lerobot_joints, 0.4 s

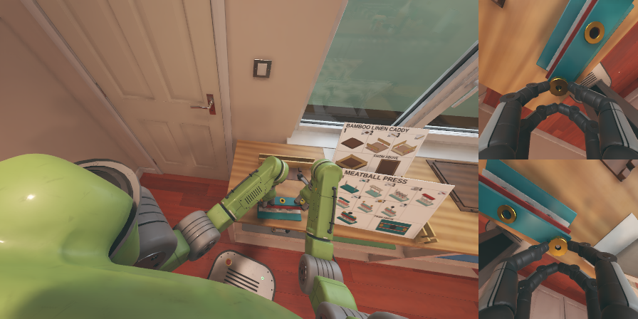R joints -8 0 24 92 102 165 151, 457 -156 907, -4 -6 -100, 78 -63 0, 24, tips 18 -20 146, 18 20 146, -18 5 141, -18 -6 142. L joints -28 -31 83 47 132 129 -150, 402 37 908, -5 5 -100, -66 -75 -1, 24, tips 19 20 146, 18 -20 146, -18 -6 141, -18 5 141. Torso joints 781. Base. Camera 101 27 1619, 55 22 -81, 37 -93 0
{"right_j1.pos": -8.2, "right_j2.pos": -0.3, "right_j3.pos": 24.1, "right_j4.pos": 91.7, "right_j5.pos": 101.8, "right_j6.pos": 164.8, "right_j7.pos": 150.7, "right_grip.pos": 19, "right_thumb_x.pos": 18.0, "right_thumb_y.pos": -19.8, "right_thumb_z.pos": 145.8, "right_index_x.pos": 18.4, "right_index_y.pos": 20.1, "right_index_z.pos": 146.3, "right_middle_x.pos": -18.4, "right_middle_y.pos": 4.8, "right_middle_z.pos": 141.4, "right_ring_x.pos": -18.4, "right_ring_y.pos": -6.1, "right_ring_z.pos": 141.8, "left_j1.pos": -27.7, "left_j2.pos": -30.7, "left_j3.pos": 82.7, "left_j4.pos": 46.9, "left_j5.pos": 132.2, "left_j6.pos": 128.9, "left_j7.pos": -150.3, "left_grip.pos": 19, "left_thumb_x.pos": 18.7, "left_thumb_y.pos": 20.1, "left_thumb_z.pos": 146.1, "left_index_x.pos": 18.4, "left_index_y.pos": -19.5, "left_index_z.pos": 146.2, "left_middle_x.pos": -18.4, "left_middle_y.pos": -5.6, "left_middle_z.pos": 141.3, "left_ring_x.pos": -18.4, "left_ring_y.pos": 5.3, "left_ring_z.pos": 141.5, "t1.pos": 781.2, "forward.pos": 0.0, "left.pos": 0.0, "turn_left.pos": 0.0}

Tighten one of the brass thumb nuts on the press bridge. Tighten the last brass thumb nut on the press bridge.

{"right_j1.pos": -8.2, "right_j2.pos": -1.6, "right_j3.pos": 26.9, "right_j4.pos": 89.8, "right_j5.pos": 108.0, "right_j6.pos": 156.8, "right_j7.pos": 126.7, "right_grip.pos": 23, "right_thumb_x.pos": 18.1, "right_thumb_y.pos": -22.9, "right_thumb_z.pos": 146.3, "right_index_x.pos": 18.4, "right_index_y.pos": 23.6, "right_index_z.pos": 146.5, "right_middle_x.pos": -18.4, "right_middle_y.pos": 8.2, "right_middle_z.pos": 141.7, "right_ring_x.pos": -18.4, "right_ring_y.pos": -9.7, "right_ring_z.pos": 142.1, "left_j1.pos": -27.5, "left_j2.pos": -28.8, "left_j3.pos": 77.3, "left_j4.pos": 52.7, "left_j5.pos": 132.4, "left_j6.pos": 132.4, "left_j7.pos": -121.3, "left_grip.pos": 23, "left_thumb_x.pos": 18.7, "left_thumb_y.pos": 22.9, "left_thumb_z.pos": 146.5, "left_index_x.pos": 18.4, "left_index_y.pos": -22.2, "left_index_z.pos": 145.7, "left_middle_x.pos": -18.4, "left_middle_y.pos": -9.1, "left_middle_z.pos": 141.6, "left_ring_x.pos": -18.4, "left_ring_y.pos": 8.8, "left_ring_z.pos": 141.8, "t1.pos": 781.2, "forward.pos": 0.1, "left.pos": -0.1, "turn_left.pos": 0.0}
